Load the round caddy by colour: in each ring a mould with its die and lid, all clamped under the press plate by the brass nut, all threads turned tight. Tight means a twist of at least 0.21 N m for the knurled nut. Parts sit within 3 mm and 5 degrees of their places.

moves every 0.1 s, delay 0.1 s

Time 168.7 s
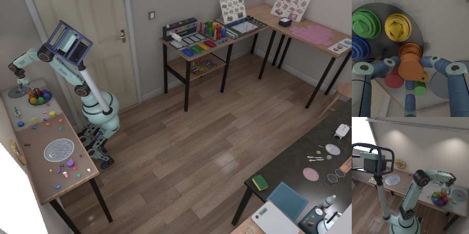C546 R197834645500600500407500536037t500473646i524514646m478513646e275735633

R500505500t500512496i486491495m513491494
R501509499t500516493i481488491m518488490
R501510499m519488490
R500509500
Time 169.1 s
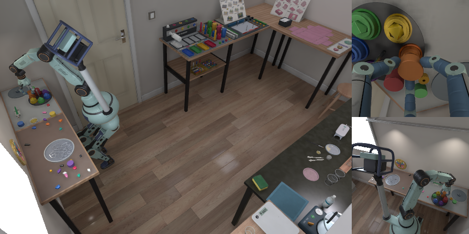C546 R198837645500600500407500536035t500474646i522513646m479512645e274735633

R500508500t500516494
R500507500m517489492
R500509500
R500511500i485489493
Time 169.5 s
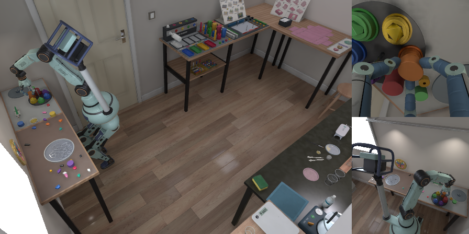C546 R198839645499600500407499535033t500474646i521513645m480511645e273736633

R500512500t500515494i483490492m518490491
R501513500
hold
hold
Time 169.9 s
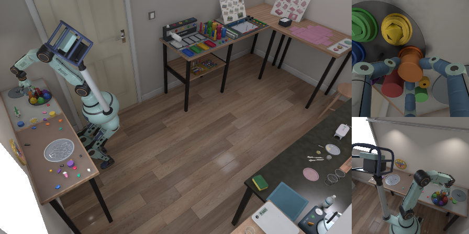C546 R198840645499600500406499535032t500475645i521513644m480511645e273736633

hold
R500510500
hold
R499506500
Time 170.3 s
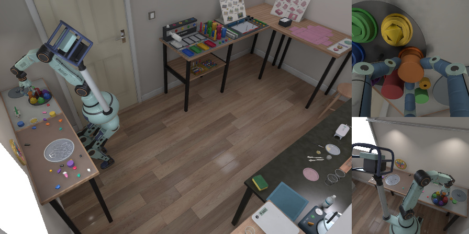C546 R198841645499600500406499535032t500475645i521514644m480510644e273736633

R499502501
R499498502
R499497503
R499499502
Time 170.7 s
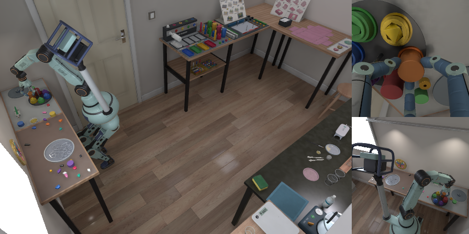C546 R198841646500600500406500535034t500475645i523514646m479510645e273737634

R500504501
R500506500
R500506500
R500505499
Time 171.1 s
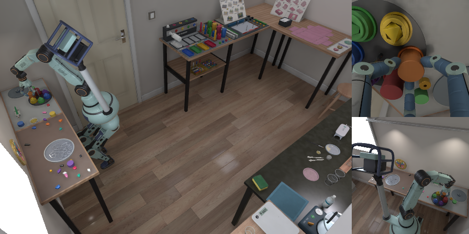C546 R198842646500600500407500535035t500475646i524513646m479510645e272737634

Ri479490490m520491490
R500505500
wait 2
R500504500t500507498i489495496m511495496
R500503500t500499500i499500500m501500500
R500501500t500498500i502501500m499501500
R500500500t500496500i503502500m497502500
R500499500t500489500i509505500m491506500
R500496500t500488500i511506500m489508500
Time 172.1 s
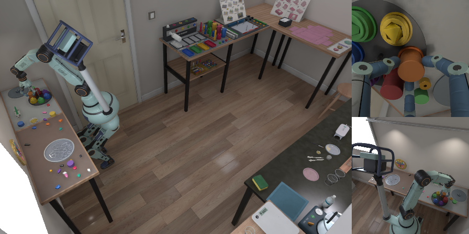C546 R198842646500600500407500536041t500472646i526515646m475512646e272737634

R500489499t500491501i507503501m492506501
R500482498i502501501
R502476489m500501500
R505475478
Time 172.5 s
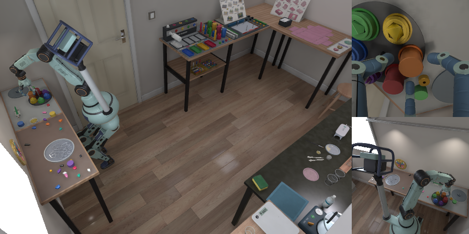C546 R198837645500600500407500536064t500460646i535520646m465519647e274736633

R513485467
R521498460
R529505462
R537507467
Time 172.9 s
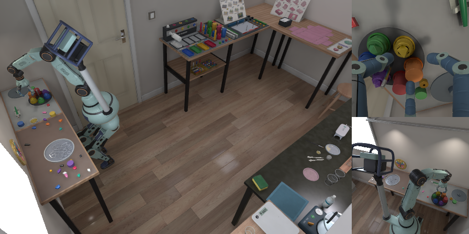C546 R203831632500600501407499536063t500460647i534520647m466519646e282732630

R542507471
R543506472
R543506473499500499500
R543506474
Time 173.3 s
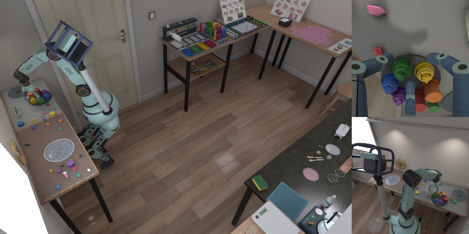C546 R220834619499600501407499535063t500460647i534520647m466520646e295728629

R543507473
R543507473
R543506473
R542506474
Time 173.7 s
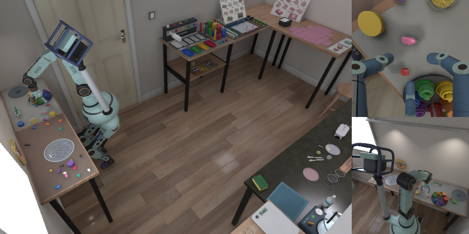C546 R239837607500600501407499536063t500460647i534520647m466520646e307726632

R537508477
R530510481
R519511487
R510511493
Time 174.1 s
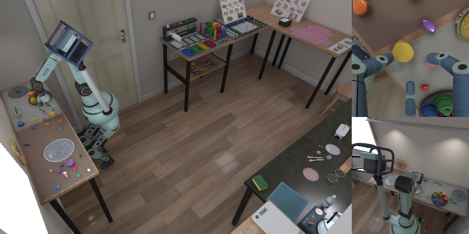C546 R255840597500600501407499536063t500460647i534520647m466520646e312725637

R505508497
R502504499
hold
hold
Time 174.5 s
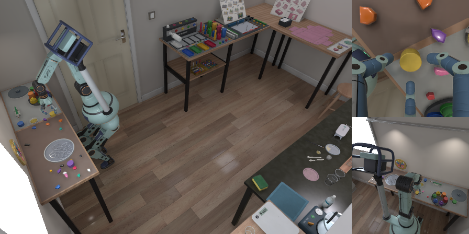C546 R258844595500600500407500536063t500460647i534520647m466520646e310725636

hold
R499506500t500505500i495497500m504498500
R499511500
R499514500t500505500m504498500
